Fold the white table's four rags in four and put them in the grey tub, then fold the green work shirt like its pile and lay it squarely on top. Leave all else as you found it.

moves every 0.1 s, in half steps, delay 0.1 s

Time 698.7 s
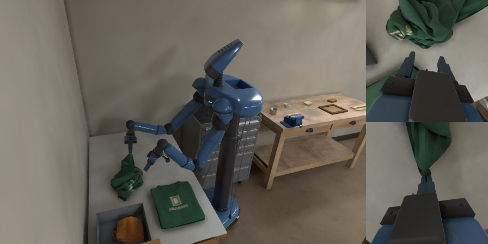C528 R403784640496598478403491477003e480747674 L449763568452587510530506595060e533765578

L562496468512494517500
L565496468512494517500
L562498471510496516500
L538498482507498511500
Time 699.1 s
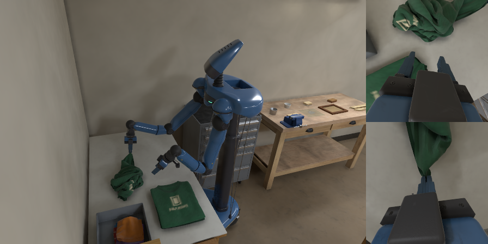C528 R403784640496598478403491477003e480747674 L463763561440579515526501597060e549770578

L512500494
R500500500
hold
hold
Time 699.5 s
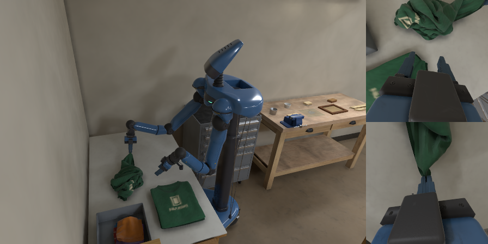C528 R403784640496598478403491477003e480747674 L466763559437576516525500597060e555771579

hold
R502496501 L502496501
R500488500e500490500 L500488500e500490500
R500478500e500478500 L500478500e500478500
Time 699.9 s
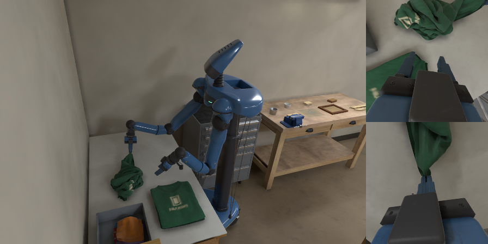C528 R403784640496598478403491477003e480747674 L467762560438576516525500597060e555771579

R500470500e500468500 L500470500e502468501
R502460501e500462500 L502462501e500462500
R502450501e498458499 L502452501e496458499
R500448500e498458499 L500448500e494458498
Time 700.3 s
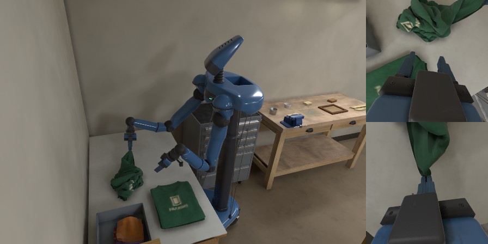C528 R403776640496598478403491477003e480740674 L466754560438577516525500597060e555765579

R500454500e498458499 L500452500e494458498
R500458500e500460500 L500456500e498460499
R500462500e500460500 L500462500e502460501
R500460500e500460500 L500462500e502460501
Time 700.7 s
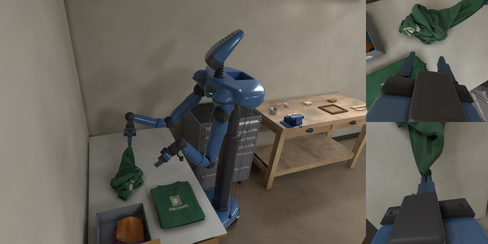C528 R403766640496598478403491477003e480731674 L466744560438576516525500597060e554755578

R502458501e500460500 L500458500e500460500
R502456501e500460500 L500456500e498460499
R500460500e500460500 L502460501e502460501
R500460500e500460500 L502460501e502460501
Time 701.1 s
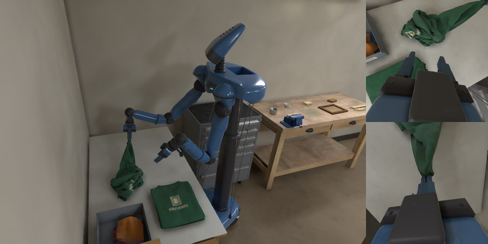C528 R403757640496598478403491477003e480722674 L466735559438576516525500597060e553746578

R500458500e500460500 L500458500e500460500
R500458500e500460500 L500458500e500460500
R500460500e500460500 L501460498e502460501
R502462501e502460501 L501462498e503460503
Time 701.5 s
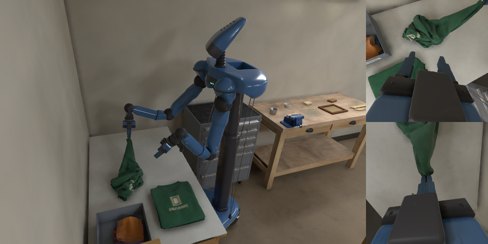C528 R403748640496598478403491477003e480713674 L466726560438576516525500597060e553737578

R503460500e502460501 L500460500e502460501
R500458500e500460500 L502458501e500460500
R500460500e500460500 L502460501e502460501
R500462500e502460501 L500464500e503460503
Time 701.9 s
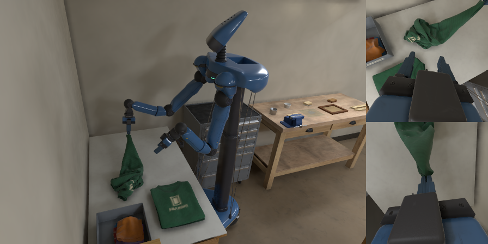C528 R403739640496598478403491477003e480704674 L467717559438576516525500597060e554728578

R500468500e503462500 L500470500e509460505
R502478501e503472500 L500478500e507470503
R502490501 Le503486503
hold
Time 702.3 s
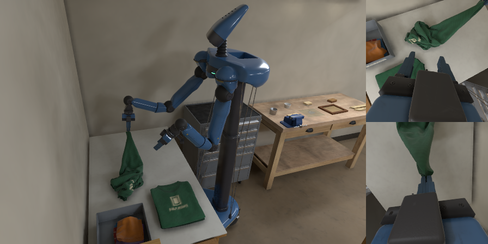C528 R403733640496598479403491477003e480696674 L466711559438576516525500597060e555720579

L500498500
hold
hold
hold
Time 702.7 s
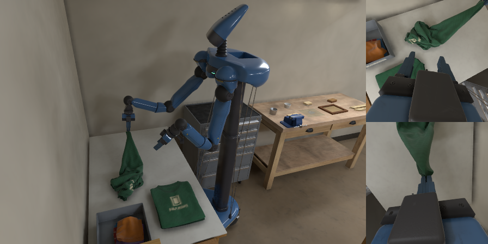C528 R403733640496598479403491477003e480696674 L466712559438576516525500597060e555720579

hold
hold
hold
R497478495498512509500 L502498501500502503494
R493458492495524516500 L503498503502502507500
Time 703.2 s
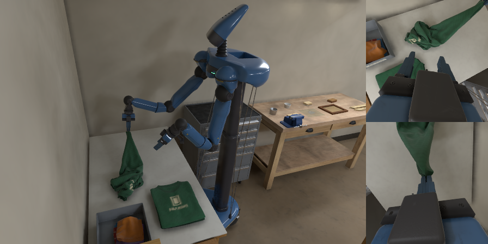C528 R403733640496598478403491477003e480695674 L466711559438576516525500597060e555720579

R495452491495526519500 L505498504502504510500
R495450491495526519500 L505496504502504510496
R493448492495528519500 L506498502502504510500
R492448491495528519500 L503500503502504510500
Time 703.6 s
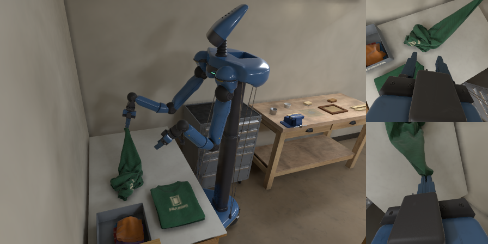C528 R402723638478595478403477496003e485699673 L467711560434572519528500596050e558720580

R491448492495526519500 L502500501502504510500
R492446494495526519500 L503500503504504508500
R492444494495528519500 L502498504504506508500
R493442492495528519500 L503498503502506510500
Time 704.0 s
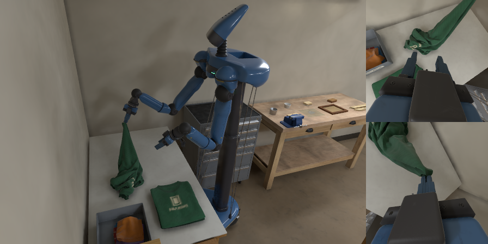C528 R400712637460590480409463517003e487701671 L468711561429567523531500595050e562721582

R493442492492526519500 L504500501502504510500
R493440492488524518500 L503500503504504508500
R493438492483522517500 L503500503502504510500
R493438489479518516500 L503502503504504511500
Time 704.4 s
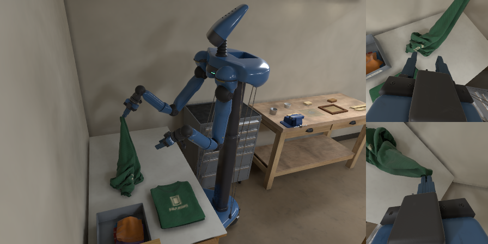C528 R398699635445582484420453537003e488701669 L468711561426562527534500594050e564721584

R493436489475516515500 L505504504505504509500
R495434491475516515500 L505504504505504509500
R495434491476518517500 L503504503504504511500
R493434489476518517500 L503504503504504511500
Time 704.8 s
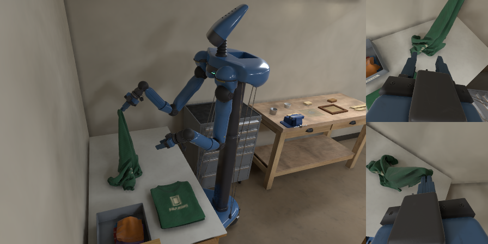C528 R397685633433571479432452556002e488700667 L469712562422555532537499593050e568721586

R495430491475518515500 L503504503504504511500
R495428491475518515500 L503506503502504510500
R495428493476516517500 L503506503504504508500
R497426495476516517500 L503506503505504509500
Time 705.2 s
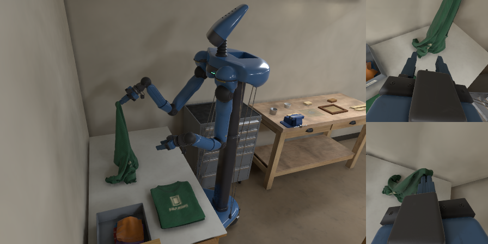C528 R395670630422558477446457573002e486698665 L469713562419547535540500592050e570721589

R498424493475516515500 L503506503504504511500
R498420493475514515500 L503506503504506511500
R499418494473510517500 L503506503505506509500
R501416493472508519500 L503506503507506511500
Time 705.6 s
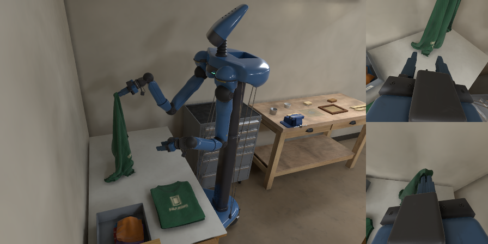C528 R395653629413544477460467586002e484695662 L470715563418540540544500590050e572721590

R501414493472508519500 L503506503507506511500
R499412494472506519500 L503506503505506509500
R501410496471506517500 L503506505505506509500
R501406496471506517500 L503508503507506511500
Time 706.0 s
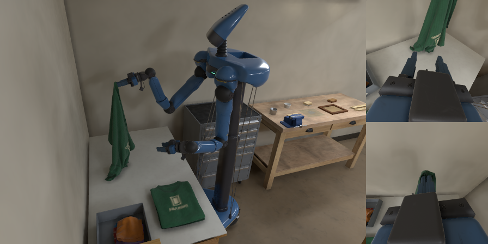C528 R394634627407527474469481593002e481690659 L470716563417532545548500588050e573721591

R501404496472506519500 L503508503506506512500
R501412496473506517500 L503506503504504511500
R501444498484504510500 L503502500503502505500
L503500500
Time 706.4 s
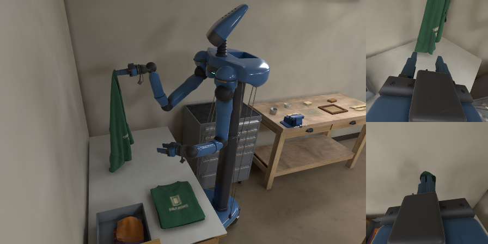C528 R394614626404510475475498597002e477683655 L471718564416523550551500586050e573721592

R502498501499500502500
hold
hold
hold
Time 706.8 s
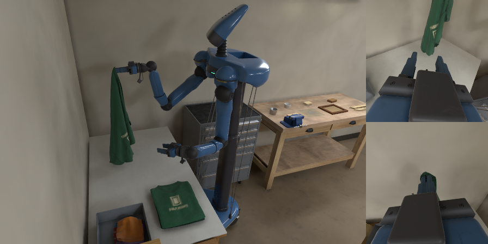C528 R395612626403507475475500597002e476682655 L471718564416522550552500586050e573721592

hold
hold
hold
hold
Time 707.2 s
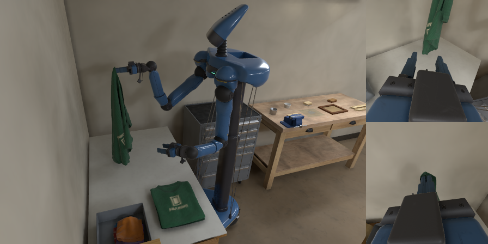C528 R395612626403507475475500597002e476682655 L471718564416522550552500586050e573721592

hold
hold
hold
hold
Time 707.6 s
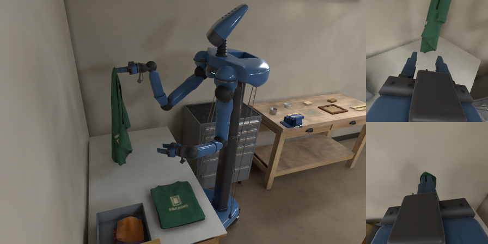C528 R395612627403507475475500597002e476682655 L471718564416522550552500586050e573721592

hold
hold
hold
hold
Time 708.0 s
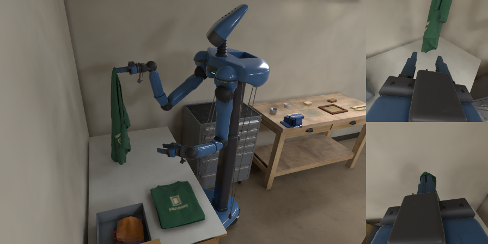C528 R395612626403507475475500597002e476682655 L471718564416522550552500586050e573721592

hold
hold
hold
hold
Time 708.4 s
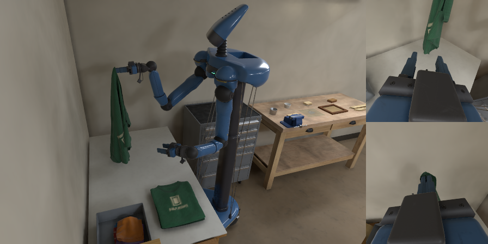C528 R395612626403507475475500597002e476682655 L471718564416522550552500586050e573721592

hold
hold
hold
hold
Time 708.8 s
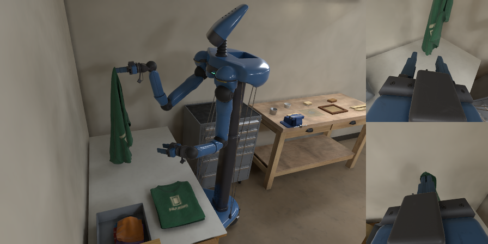C528 R395612626403507475475500597002e476682655 L471718564416522550552500586050e573721592

hold
hold
hold
hold
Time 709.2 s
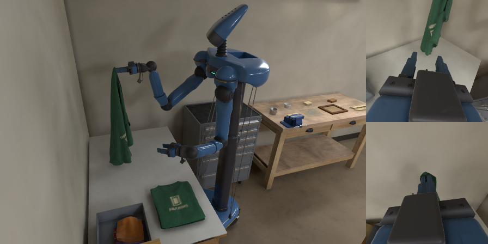C528 R395612626403507475475500597002e476682655 L471718564416522550552500586050e573721592

hold
hold
hold
hold
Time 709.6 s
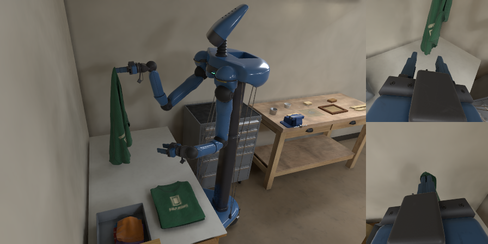C528 R395612626403507475475500597002e476682655 L471718564416522550552500586050e573721592

hold
hold
hold
hold
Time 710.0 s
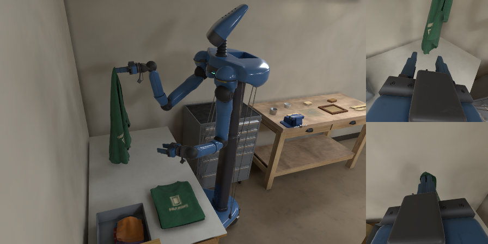C528 R395612626403507475475500597002e476682655 L471718564416522550552500586050e573721592

hold
hold
hold
hold
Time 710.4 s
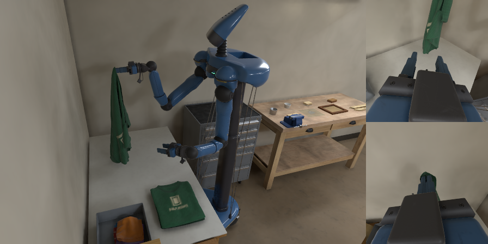C528 R395612626403507475475500597002e476682655 L471718564416522550552500586050e573721592

hold
hold
hold
hold
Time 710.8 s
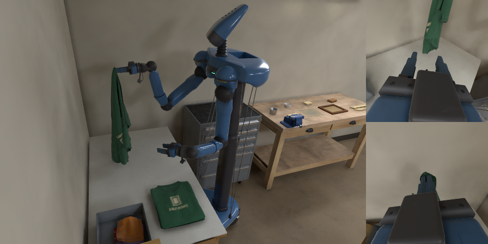C528 R395612626403507475475500597002e476682655 L471718564416522550552500586050e573721592

hold
hold
hold
hold
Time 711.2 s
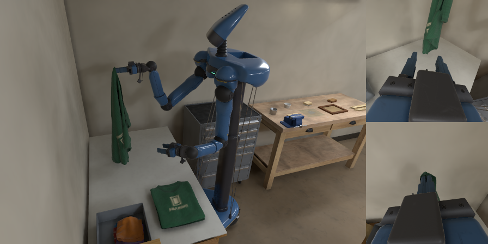C528 R395612626403507475475500597002e476682655 L471718564416522550552500586050e573721592

hold
hold
hold
hold
